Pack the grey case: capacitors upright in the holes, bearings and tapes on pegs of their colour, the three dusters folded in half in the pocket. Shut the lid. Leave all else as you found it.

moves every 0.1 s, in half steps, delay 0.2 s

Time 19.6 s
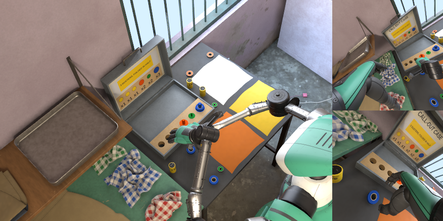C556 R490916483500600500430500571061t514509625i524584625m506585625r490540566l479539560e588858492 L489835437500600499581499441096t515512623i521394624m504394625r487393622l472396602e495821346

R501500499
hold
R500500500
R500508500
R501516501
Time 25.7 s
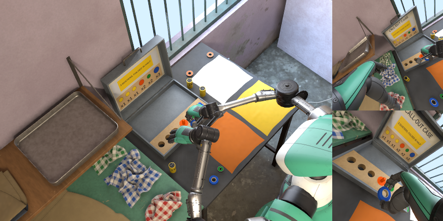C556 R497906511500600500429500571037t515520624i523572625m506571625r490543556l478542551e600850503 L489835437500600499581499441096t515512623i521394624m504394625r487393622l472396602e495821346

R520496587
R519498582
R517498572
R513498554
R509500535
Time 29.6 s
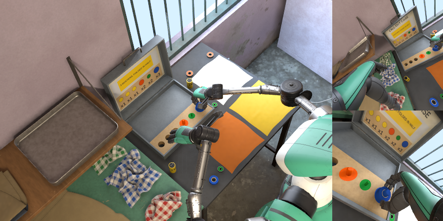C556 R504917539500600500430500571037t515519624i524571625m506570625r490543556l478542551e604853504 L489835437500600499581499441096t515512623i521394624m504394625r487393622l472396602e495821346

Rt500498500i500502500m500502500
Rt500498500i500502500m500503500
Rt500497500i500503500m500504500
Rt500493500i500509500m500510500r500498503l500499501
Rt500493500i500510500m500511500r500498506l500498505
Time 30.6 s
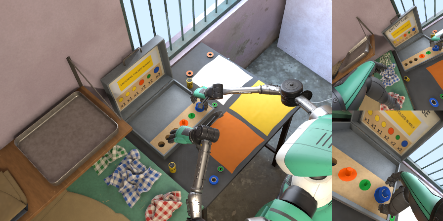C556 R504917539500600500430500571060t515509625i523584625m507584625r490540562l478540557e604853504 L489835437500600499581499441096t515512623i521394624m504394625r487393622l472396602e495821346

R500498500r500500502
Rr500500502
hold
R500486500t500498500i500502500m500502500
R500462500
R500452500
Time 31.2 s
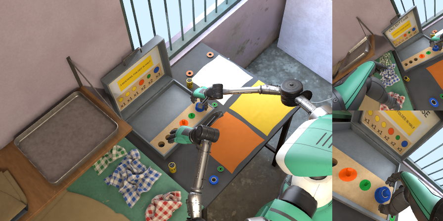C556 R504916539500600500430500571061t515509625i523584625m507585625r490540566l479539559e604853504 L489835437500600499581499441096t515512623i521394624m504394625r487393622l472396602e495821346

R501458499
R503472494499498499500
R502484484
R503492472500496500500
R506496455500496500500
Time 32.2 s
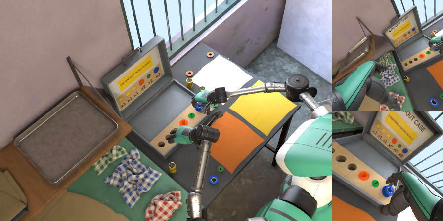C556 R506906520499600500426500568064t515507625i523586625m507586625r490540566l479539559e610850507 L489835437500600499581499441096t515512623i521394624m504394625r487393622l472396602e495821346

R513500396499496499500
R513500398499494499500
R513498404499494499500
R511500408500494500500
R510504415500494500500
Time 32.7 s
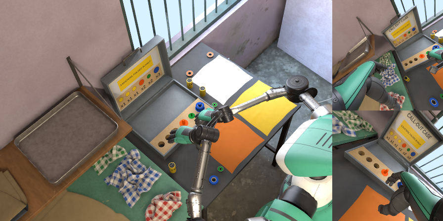C556 R509905493500600500423500564064t515507625i523586625m507586625r490540566l479539559e609851507 L489835437500600499581499441096t515512623i521394624m504394625r487393622l472396602e495821346

R510508421
R510510424499496499500
R510514424499494499500
R511518425
R510520427500496500500
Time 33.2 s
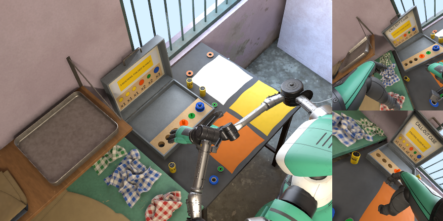C556 R512908471500600500420500561064t515507625i523586625m507586625r490540566l479539559e603854504 L489835437500600499581499441096t515512623i521394624m504394625r487393622l472396602e495821346

R508520431500496500500
R508522434500494500500
R508522436
R507522441500496500500
R508522445
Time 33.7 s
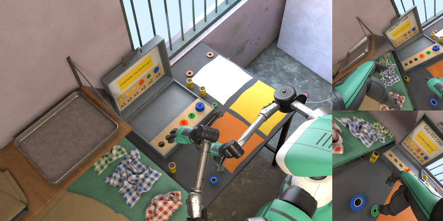C556 R514914451500600500418500557064t515507625i523586625m507586625r490540566l479539559e596859498 L489835437500600499581499441096t515512623i521394624m504394625r487393622l472396602e495821346

R506520449500496500500
R506520452
R505514465500498500500
hold
hold
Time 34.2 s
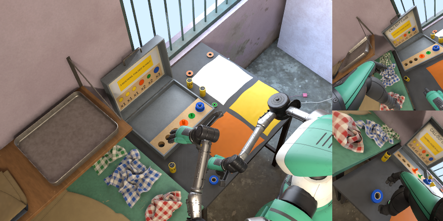C556 R515919440500600500417500555064t515507625i523586625m507586625r490540566l479539559e591863492 L489835437500600499581499441096t515512623i521394624m504394625r487393622l472396602e495821346

hold
R500500500
hold
R500508500
R499516501
R499522501
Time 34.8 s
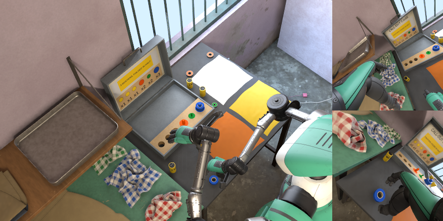C556 R515920439500600500417500555064t515507625i523586625m507586625r490540566l479539559e591863492 L489835437500600499581499441096t515512623i521394624m504394625r487393622l472396602e495821346

R499524501
R500524500
R500524500
R500522500
R500518500
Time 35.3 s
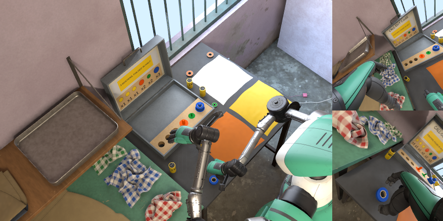C556 R515926440500600500417500555064t515507625i523586625m507586625r490540566l479539559e591866491 L489835437500600499581499441096t515512623i521394624m504394625r487393622l472396602e495821346

R500510500
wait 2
Rt500502500i500497500m499497500
Rt500508500i500492500m499492500
Rt500511500i500488500m500488500
Rt500511500i500488500m500488500
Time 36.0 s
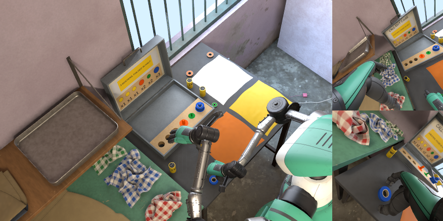C556 R515929440500600500417500555059t515509625i523583625m506583625r490540566l479539559e591866490 L489835437500600499581499441096t515512623i521394624m504394625r487393622l472396602e495821346

Rt500510500i500490500m500489500
Rt500508500i500495500m500495500
Rt500501500i500499500m500500499
Rt501506499i500496499m500498499r500500499l500500499
Rt501512497i499493498m500495498r500500497l500500497
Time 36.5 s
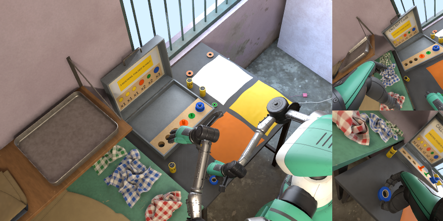C556 R515929440500600500417500555039t515519625i524572626m506571626r490540566l479539559e591866491 L489835437500600499581499441096t515512623i521394624m504394625r487393622l472396602e495821346

Rt501514497m500494498l501500497
Rt501516496i499490498m500492498r500500497
Rt502515497r500500497l501501498
Rl500500498
Rr500500497l500500498
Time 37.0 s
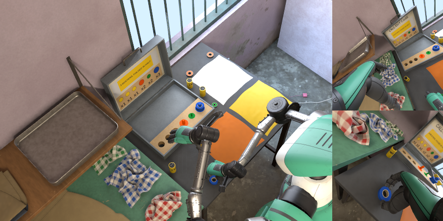C556 R515929440500600500417500555037t515520624i524572625m506571625r490540562l479539556e591866491 L489835437500600499581499441096t515512623i521394624m504394625r487393622l472396602e495821346

Rr500500497l500500498
hold
Rt501515497r500501498l500501498
hold
hold
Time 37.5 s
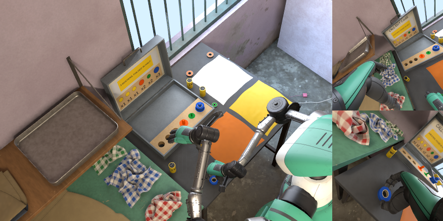C556 R515929440500600500417500555037t515519624i524571625m506570625r490541557l479541552e591866491 L489835437500600499581499441096t515512623i521394624m504394625r487393622l472396602e495821346

Rr499501499l500501499
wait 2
R501476501r500501499l500501499
R500454506
R498450510e501484510
R498458513500502500500e503488509
R497464523500504500500e505486511
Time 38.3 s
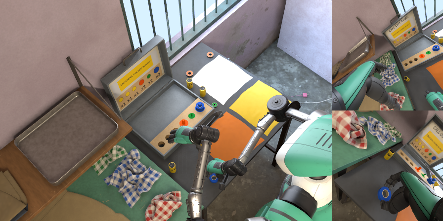C556 R515921441500600500417500555037t515519624i524571625m506570625r490542556l478542551e591864492 L489835437500600499581499441096t515512623i521394624m504394625r487393622l472396602e495821346

R494468534500504500500
R491472548499504499500
R489472561500506500500
R489472575501506499500
R487474585500506500500
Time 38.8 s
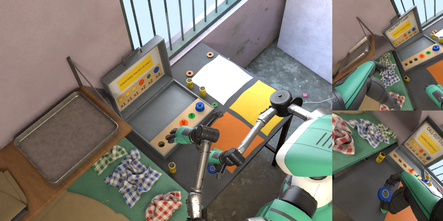C556 R513913451500600500419500559037t515519624i524571625m506570625r490542556l478542551e595859497 L489835437500600499581499441096t515512623i521394624m504394625r487393622l472396602e496821346

R484478596500506500500
R484480602500506500500
R484482604500506500500
R484484607500506500500
R486488606501506501500
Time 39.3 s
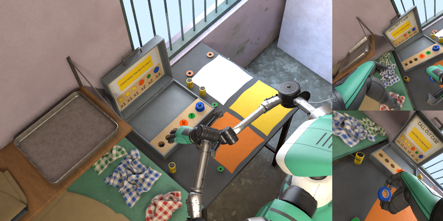C556 R509907477500600499422501563037t515519624i524571625m506570625r490542556l478542551e603853504 L489835437500600499581499441096t515512623i521394624m504394625r487393622l472396602e495821346

R487490602501506501500
R489492597500506500500
R490494599500506500500
R490496602501504501500
R491496606501504501500
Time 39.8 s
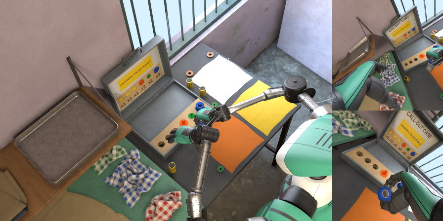C556 R506905505501600499426501567037t515519624i524571625m506570625r490542556l478542551e608850507 L489835437500600499581499441096t515512623i521394624m504394625r487393622l472396602e495821346

R493496605501504501500
R494496598501504501500
R495496583501504501500
R495498566501504501500
R498498547501504501500
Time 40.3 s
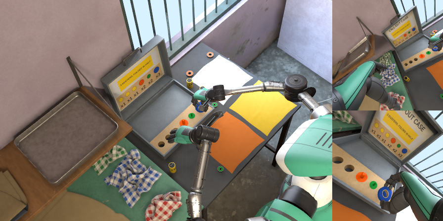C556 R504904531500600499428501569037t515519624i524571625m506570625r490542556l478542551e607848507 L489835437500600499581499441096t515512623i521394624m504394625r487393622l472396602e495821346

R500500531501504501500
R498514516
R499528504
R500524500
hold
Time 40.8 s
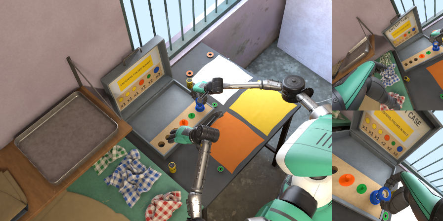C556 R504907539500600500430500571037t515519624i524571625m506570625r490542556l478542551e605849505 L489835437500600499581499441096t515512623i521394624m504394625r487393622l472396602e496821346

hold
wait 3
R501502499
R501506499
R500510500
R500510500
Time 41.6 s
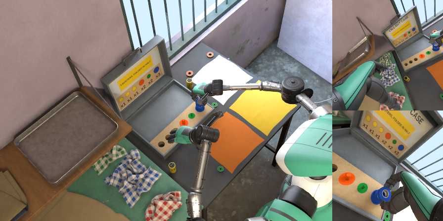C556 R504909539500600500430500571037t515519624i524571625m506570625r490542556l478542551e605850505 L489835437500600499581499441096t515512623i521394624m504394625r487393622l472396602e495821346

R500510500
R500510500
R500508500
R501508499
R501510499
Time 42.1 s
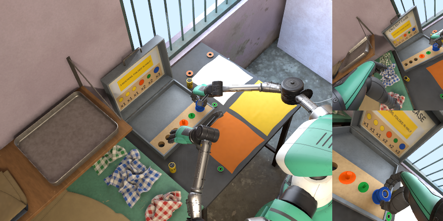C556 R504912539500600500430500571037t515519624i524571625m506570625r490542556l478542551e604851505 L489835437500600499581499441096t515512623i521394624m504394625r487393622l472396602e496821346

R500510500
R500508500
R500508500
hold
R500500500t502516497i498491498m500495499r500501500
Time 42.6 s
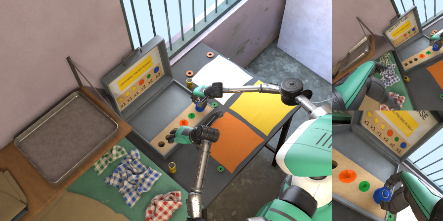C556 R504914539500600500430500571037t515519624i524571625m506570625r490542556l478542551e604852504 L489835437500600499581499441096t515512623i521394624m504394625r487393622l472396602e495821346

hold
R500500500
hold
hold
hold
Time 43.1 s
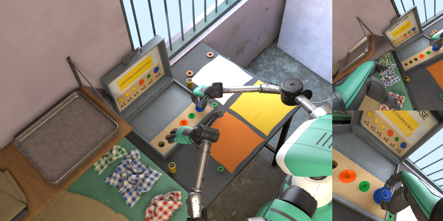C556 R504914539500600500430500571037t515519624i523571625m506570625r490543556l478542551e604852504 L489835437500600499581499441096t515512623i521394624m504394625r487393622l472396602e495821346

Rt502514498i499492499
R500500500499500499500t501506499i500496499m500498499
Rt500499500i500501500m500501500
hold
Rt500499500i500502500m500502500
Rt500498500i500502500m500502500
Rt500496500i500504500m500504500
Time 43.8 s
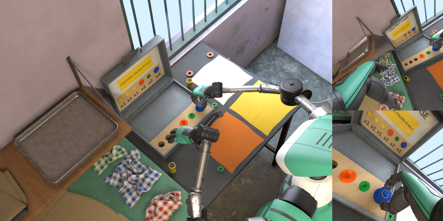C556 R504914539500600499430501571041t515517624i523573625m506572625r490543556l478542551e603852504 L489835437500600499581499441096t515512623i521394624m504394625r487393622l472396602e495821346

Rt500491500i500510500m500511500r500498503l500498503
Rt500494500r500498506l500499503
Rt500497500r500499504l501498506
Rr500500503l501499503
R501496499t500504500i500497500m500498500r500499505l501499505
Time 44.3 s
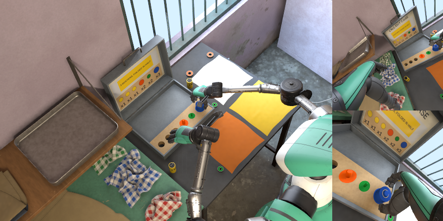C556 R504914539500600499430501571059t515510624i523583625m506583625r490541561l478541554e603852504 L489835437500600499581499441096t515512623i521394624m504394625r487393622l472396602e495821346

R501474499t500506500i500498500m500498500
R500454500t500503500
R500458497t500503500i500498500m500498500
R503476494t500499500i500499500m500499500
R505488482500498500500
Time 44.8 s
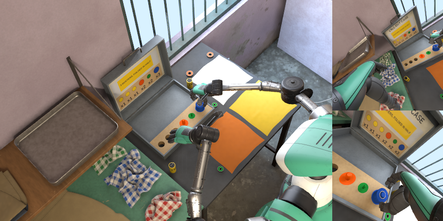C556 R504907538500600500430500571052t515514624i523581625m506581625r490540566l479539559e604849505 L489835437500600499581499441096t515512623i521394624m504394625r487393622l472396602e495821346

R509496466500496500500
R514498448500496500500
R518498432500496500500
R521498415499496499500
R524500404499496499500
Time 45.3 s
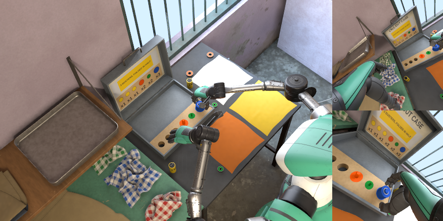C556 R506906528500600500428500569052t515513624i523580626m506580625r490540566l479539559e610849507 L489835437500600499581499441096t515512623i521394624m504394625r487393622l472396602e495821346

R524500399
R524500396499496499500
R526500400499496499500
R524502407499496499500
R523504414
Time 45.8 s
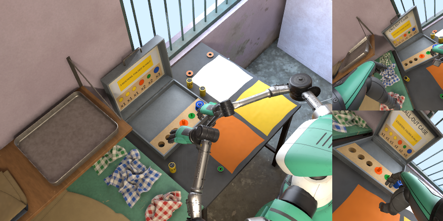C556 R513905501500600500426500567052t515513624i523580626m506580625r490540566l479539559e614850508 L489835437500600499581499441096t515512623i521394624m504394625r487393622l472396602e495821346

R520506420499498499500
R520512423
R518520424499498499500
R518524427500496500500
R517526431
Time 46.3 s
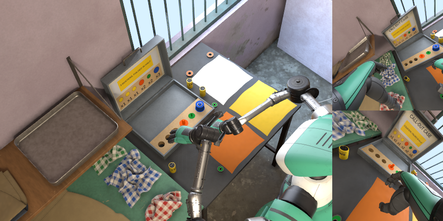C556 R518908479500600499424500565052t515513624i523580626m506580625r490540566l479539559e611853507 L489835437500600499581499441096t515512623i521394624m504394625r487393622l472396602e495821346

R517528434
R518528438
R516526442499498499500
R514528445
R512526452500498500500
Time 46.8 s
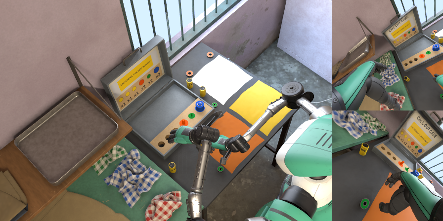C556 R522916462500600499423500564052t515513624i523580626m506580625r490540566l479539559e606859503 L489835437500600499581499441096t515512623i521394624m504394625r487393622l472396602e496821346

R512524458
R507514473
hold
hold
hold
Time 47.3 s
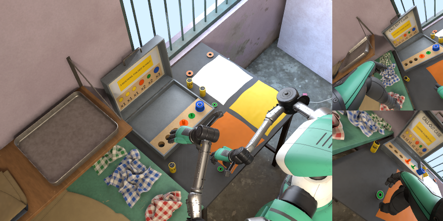C556 R524921453500600499423500563052t515513624i523580626m506580625r490540566l479539559e602862500 L489835437500600499581499441096t515512623i521394624m504394625r487393622l472396602e496821346

hold
R499508501
R497518500
R499522499
R500522500
R499520501
R500520500
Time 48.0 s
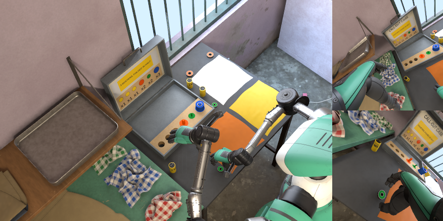C556 R524924453500600499423501563052t515513624i523580626m506580625r490540566l479539559e602864499 L489835437500600499581499441096t515512623i521394624m504394625r487393622l472396602e495821346

hold
R501504501
hold
hold
hold
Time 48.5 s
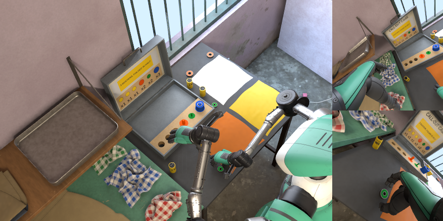C556 R524928454500600499423500563052t515513624i523580626m506580625r490540566l479539559e602865499 L489835437500600499581499441096t515512623i521394624m504394625r487393622l472396602e495821346

R500502500
hold
R501504499
R501504499
R500504500
R499504499
R500504500
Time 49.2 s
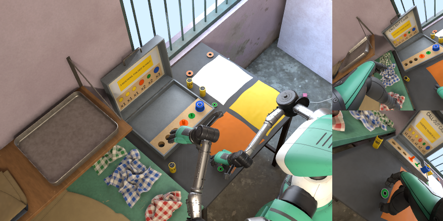C556 R524929454500600499423500563052t515513624i523580626m506580625r490540566l479539559e603865499 L489835437500600499581499441096t515512623i521394624m504394625r487393622l472396602e495821346

R500504500
R500504500
R500498500
hold
R500500500
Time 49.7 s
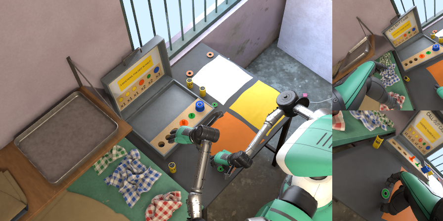C556 R524929453500600500423500563052t515513624i523580625m506580625r490540566l479539559e602866498 L489835437500600499581499441096t515512623i521394624m504394625r487393622l472396602e495821346

hold
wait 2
Rt500505500i500494500m500495500
R500498500501500499500t500511500i500489500m500489500
Rt500512500i500488500m500488500
Rt500511500i500488500m500488500
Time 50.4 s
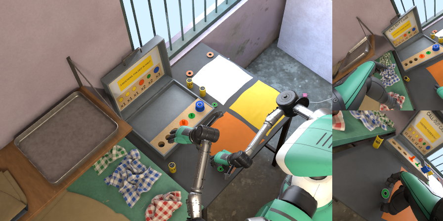C556 R524929454500600500423500563043t515518624i524576626m506575625r490540566l479539559e602866498 L489835437500600499581499441096t515512623i521394624m504394625r487393622l472396602e495821346

Rt500510500i500488500m500489500
Rt500509500i500494500m500495500
R501500499t500502499i500498499m500500499
Rt501507497i499497498m500498498r500500499l500500499
Rt501511496i499494497m500495497r500500497l500500497
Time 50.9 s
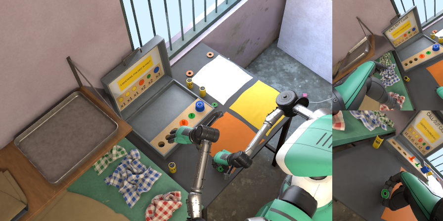C556 R524929454501600500423500564024t515526625i524566626m506565626r490540566l479539559e602865498 L489835437500600499581499441096t515512623i521394624m504394625r487393622l472396602e495821346

Rt501513497i499493498
Ri499492498m499494498r500500497
Rr500500497l501501498
Rt502512497l501501498
Rm500495499r500500497l501501498
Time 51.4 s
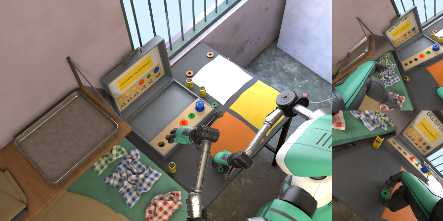C556 R524929453501600500423500563023t515527624i524565625m506564625r490540562l479540556e602866498 L489835437500600499581499441096t515512623i521394624m504394625r487393622l472396602e495821346

R500496500l500500498
R500478503r500501497l500500498
R499458504
R497454506t500507498m500497499l500501498
R497460508r499501499
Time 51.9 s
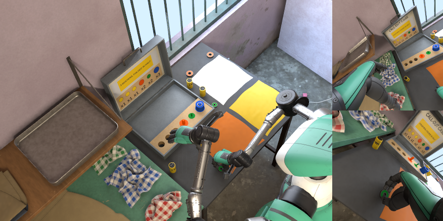C556 R524925454500600500423500564016t516531623i524562625m506562624r490541558l479540553e602864499 L489835437500600499581499441096t515512623i521394624m504394625r487393622l472396602e495821346

R493466518500502500500
R487472527t501508498m500496499r500501499
R480474539500502500500
R474476551500504500500i499495499r500501499
R469478563r499501499
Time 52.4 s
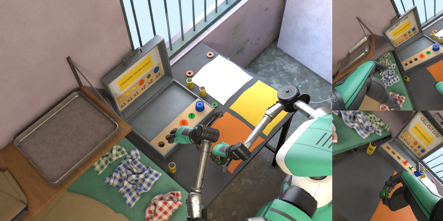C556 R521916460500600500424500564015t515531624i524561625m506561625r490542556l478541551e603859502 L489835437500600499581499441096t515512623i521394624m504394625r487393622l472396602e495821346

R464478572500502500500t501509497
R459480581501504501500t501510497
R458484586
R458486586500504500500
R459488587
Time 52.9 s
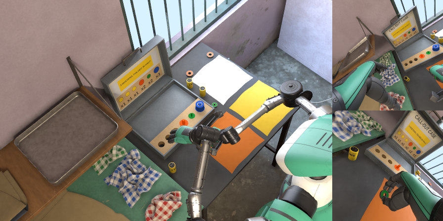C556 R511911480501600500425500567015t515531623i523561625m506561625r489542556l478541551e605854504 L489835437500600499581499441096t515512623i521394624m504394625r487393622l472396602e496821346

R461492583500504503500
R463494580
R466496580501502501500
R466498586501502501500
R468498587501504501500
